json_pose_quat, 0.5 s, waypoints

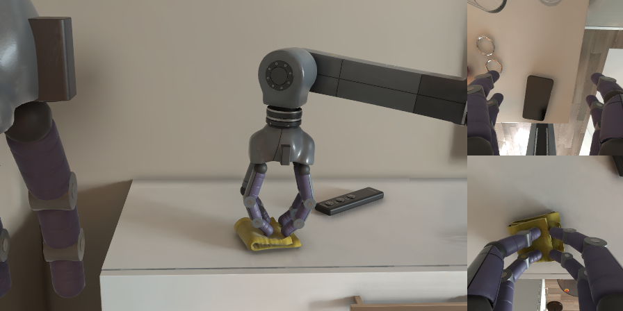R 387 -718 36, 4 0 -100, -100 0 -4, 14, tips 22 -16 176, 22 17 176, -22 16 176, -22 -16 176. L 617 -13 276, 0 0 -100, 0 -100 0, 151, tips 22 88 176, 22 -88 176, -22 -88 176, -22 88 176. Camera 513 212 444, -5 -95 -29, -100 5 1
{"right": {"position": [0.387, -0.718, 0.036], "rotation": [0.012, -0.705, 0.708, -0.013], "gripper": 0.014, "thumb": [0.022, -0.016, 0.176], "index": [0.022, 0.017, 0.176], "middle": [-0.022, 0.016, 0.176], "ring": [-0.022, -0.016, 0.176]}, "left": {"position": [0.617, -0.013, 0.276], "rotation": [0.000, -1.000, 0.000, 0.000], "gripper": 0.151, "thumb": [0.022, 0.088, 0.176], "index": [0.022, -0.088, 0.176], "middle": [-0.022, -0.088, 0.176], "ring": [-0.022, 0.088, 0.176]}}

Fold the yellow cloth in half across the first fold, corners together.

{"right": {"position": [0.388, -0.718, 0.034], "rotation": [-0.012, -0.706, 0.708, 0.013], "gripper": 0.015, "thumb": [0.022, -0.017, 0.176], "middle": [-0.022, 0.018, 0.176], "ring": [-0.022, -0.017, 0.176]}}
